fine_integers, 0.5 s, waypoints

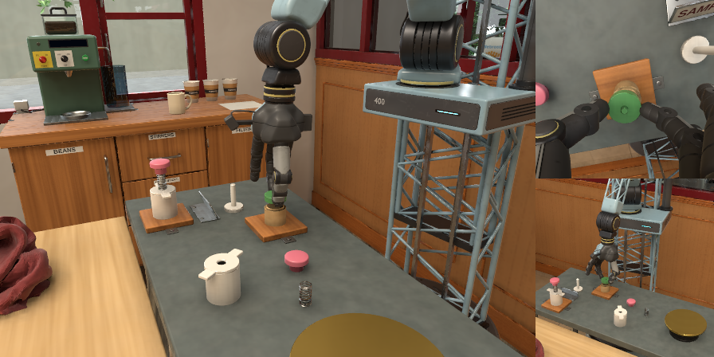R 599 67 90, 4 -2 -100, -41 -91 0, 39, tips 0 -32 176, 30 97 176, 0 30 178, -30 97 176. Camera 1034 708 393, -51 -79 -34, -84 55 -2
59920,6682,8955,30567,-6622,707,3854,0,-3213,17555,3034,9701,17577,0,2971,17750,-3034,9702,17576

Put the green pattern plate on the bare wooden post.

59800,6414,8570,30576,-6584,719,2353,0,-2322,17291,3034,9738,17564,0,1578,17344,-3034,9738,17564
